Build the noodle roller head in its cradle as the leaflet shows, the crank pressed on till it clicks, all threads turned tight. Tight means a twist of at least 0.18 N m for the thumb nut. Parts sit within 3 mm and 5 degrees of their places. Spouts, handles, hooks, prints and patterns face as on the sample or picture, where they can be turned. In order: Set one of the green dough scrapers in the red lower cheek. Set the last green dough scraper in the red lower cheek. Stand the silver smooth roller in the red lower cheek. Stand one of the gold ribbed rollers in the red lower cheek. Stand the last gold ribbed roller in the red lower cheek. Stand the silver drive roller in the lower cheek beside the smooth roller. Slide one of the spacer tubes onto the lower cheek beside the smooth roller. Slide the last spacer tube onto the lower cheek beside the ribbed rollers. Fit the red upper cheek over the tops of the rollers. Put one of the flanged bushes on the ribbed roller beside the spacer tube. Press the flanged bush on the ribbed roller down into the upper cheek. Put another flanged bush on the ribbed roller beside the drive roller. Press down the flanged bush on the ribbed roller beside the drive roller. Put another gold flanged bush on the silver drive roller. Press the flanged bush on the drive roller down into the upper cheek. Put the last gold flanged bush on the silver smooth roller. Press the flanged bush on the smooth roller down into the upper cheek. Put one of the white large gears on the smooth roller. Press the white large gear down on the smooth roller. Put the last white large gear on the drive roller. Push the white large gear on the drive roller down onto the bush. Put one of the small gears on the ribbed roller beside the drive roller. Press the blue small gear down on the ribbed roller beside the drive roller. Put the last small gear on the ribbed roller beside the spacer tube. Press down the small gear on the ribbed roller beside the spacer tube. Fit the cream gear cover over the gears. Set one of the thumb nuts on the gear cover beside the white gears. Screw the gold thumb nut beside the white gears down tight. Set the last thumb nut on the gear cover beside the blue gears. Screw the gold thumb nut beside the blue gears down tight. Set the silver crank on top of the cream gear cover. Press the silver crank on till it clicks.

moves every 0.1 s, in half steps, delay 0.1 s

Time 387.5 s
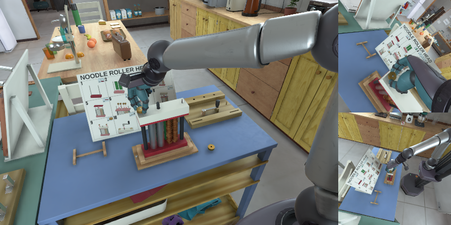C537 R472598387501600499438502578020t515530624i524565625m506563624r491540560l479540554e560521319

R500498500503626501500
R500498500503634498500
R501498502503638498500r500501499l500501499
R501498502503640498500
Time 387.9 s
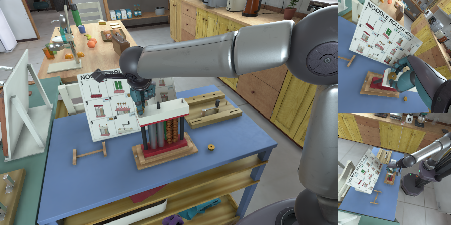C537 R472598387500600498502502600020t515529624i524564625m506563624r490541557l478541552e548524316

R502498499503642498500
R502498499501642497500r500502499
R503498498501620497500
R503500498501578497500
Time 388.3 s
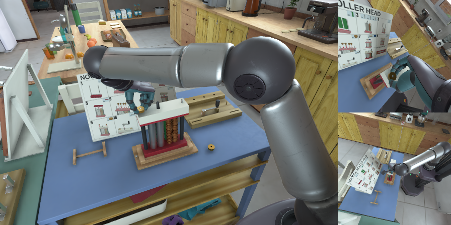C537 R471598387499600500573501568020t514529624i524564625m506563624r490542556l478542551e529535320

hold
Rt504519494
hold
hold
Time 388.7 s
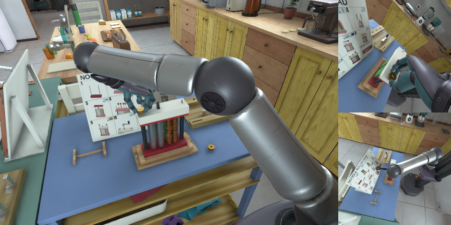C537 R471598387500600500592500540020t514529624i524564625m506563624r490543556l478542551e521542325

R503498501500494500500t503515496i499493498m500494498
R503498501500482500500t501506499i499497500m500498500
R503498501500446500500t500499500i500501500m500501500
R504498499500408500500t500497500i500503500m500503500e571432466
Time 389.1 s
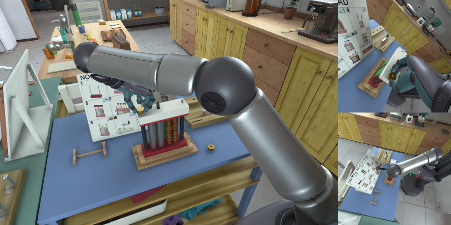C537 R471598387500600500590500543021t515528624i524564625m506563625r490543556l478542551e522542324

R504498499500378500500t500496500i500505500m500505500
R503498498500366500500t501494500i500507500m500508500r500499502l500500502
R502498496500364500500t501494500i500505500r500498506l500499504
R501498494501364502500t500497500r500498504l501497504
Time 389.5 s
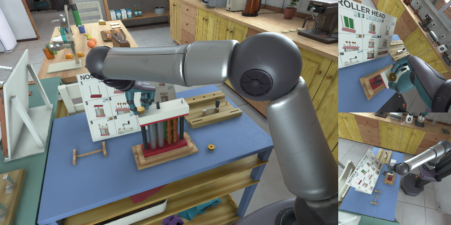C537 R472598388500600499551500586031t515523624i524570625m506569625r490543556l478542551e535530319

R502498496501366502500r500497504l501498505
R502496496501370502500t500501500r500498504l500500503
R503496498501380502500l500500503
R502496499501390502500
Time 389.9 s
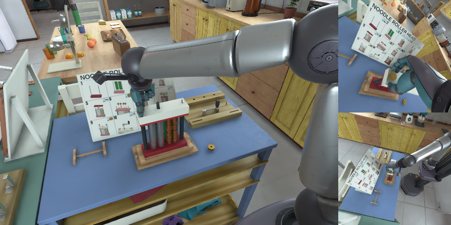C537 R472599387501600499477501597037t515520624i524572625m506573625r490539563l479539557e553522316

R503496501501396504500r500500502
R503494501501398504500r500501501l500500501
R504494502501398504500r500501501
R501494502499394503500
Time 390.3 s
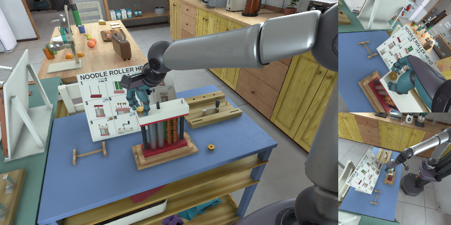C537 R472599387502600500424502565037t515521624i524572625m506573625r490539565l478539559e562521321

R501494502499382503500
R500494500498372504500
R503494501496366505500
R503494501496364505500
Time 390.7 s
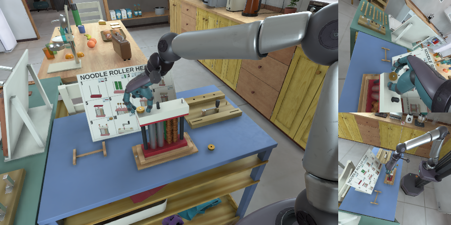C537 R472599387502600501400502506037t515521624i524572625m506573625r490540566l478539559e567526337

R504494502497362502500
R506496501497362502500
R504498499497362499500
R506500501497382499500
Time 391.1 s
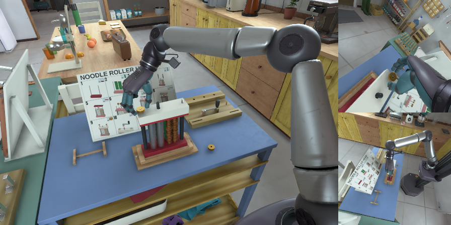C537 R471598387500600501425501434037t515521624i524572625m506573625r490540566l478539559e562541357

R504502499497424499500
hold
hold
hold
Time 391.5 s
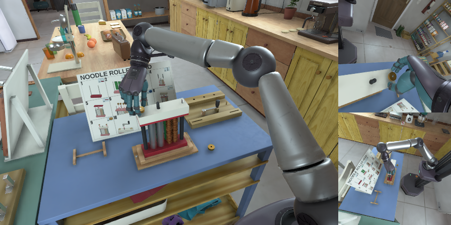C537 R471598387500600500467500406037t515521624i524572625m506573625r490540566l478539559e549553364

hold
R502498499500506500500t500504500i500496500m500496500
R503498498500518500500t500503500i500497500m500497500
R503498498500554500500t500506500r500500499l501500499
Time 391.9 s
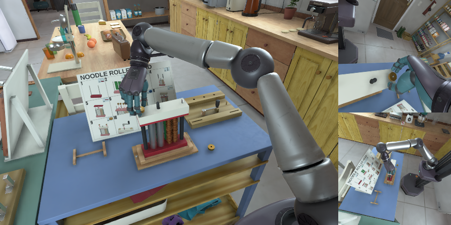C537 R471598387500600500468500405035t515522624i524571625m506572625r490540566l478539559e549553364

R503496498500592500500t500503500i500496500m500496500r500500501l501500500
R504498499500620500500t500503500i500496500r500500501
R503498498500634500500t500503500i500495500m500496500
R503500498500638500500t500504500i500495500m500496500
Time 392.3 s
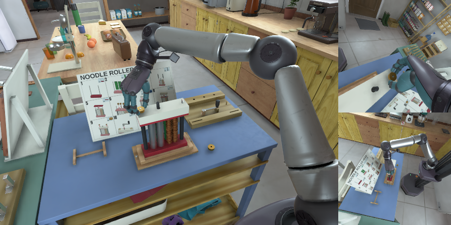C537 R471598387501600500432501427026t515526624i524566625m506567625r490540566l479539559e560543360

R504500499501638502500t500501500i500499500m500499500
R504500499501636502500t502509498i499497499m500497499r500500498l500500499
R504500499501634502500t503517495i498494497m500494497r500500497l500500497
R504500499501624502500t503519494i498491497m499492496r500500497
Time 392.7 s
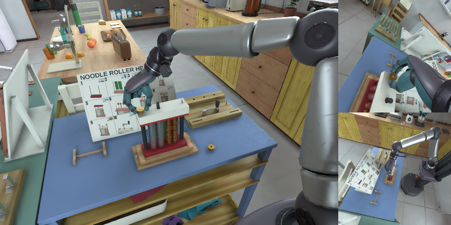C537 R471599387502600500400502496023t514528624i524565625m506565625r490540566l479539559e568528341

R504498499501614502500r500500497l501500497
R504498499503606501500i499489497m500491497r500500497
R503498498503604501500r500500497l500500498
R502498499503602501500r500500497l500500498
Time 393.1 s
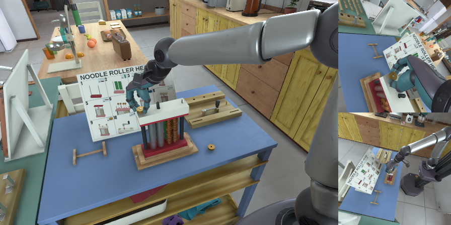C537 R472599387501600498420502560020t515530624i524565625m506564624r490540562l479540556e563521323

R503498498503608501500
R503498501503620498500r500501497l500501498
R503498501503630498500
R503498501503636498500
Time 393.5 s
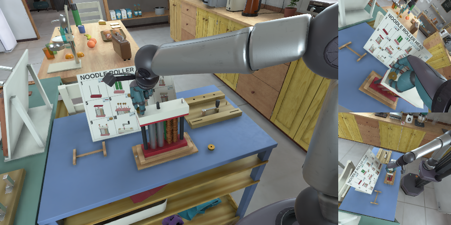C537 R472599387500600498469502595020t515530624i524565625m507564624r491540559l479540553e554521316

R504498499503638498500r499501499l500501499
R504498499503638498500e385566532
R504498499501638497500
R504498499501638497500t502519494i498491497m499493497r500501499l500501499
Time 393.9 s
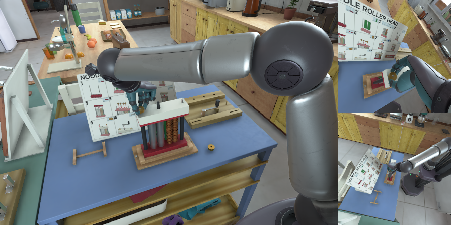C537 R471599387499600500545501589020t515529624i524564625m507563624r490541557l478541552e537529317

R503498498499614498500
R503498498499572498500
hold
hold
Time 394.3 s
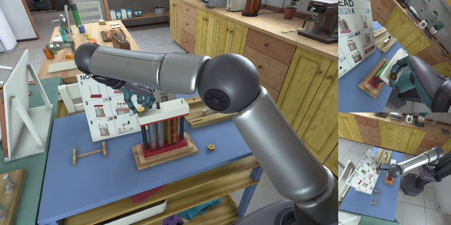C537 R471599388500600500590500543020t515528624i523564625m506563624r490542556l478542551e522541324

hold
hold
R503498498500492500500t502515496i499493498m500495498r500501500
R503498498500480500500t500505499i500498500m500498500
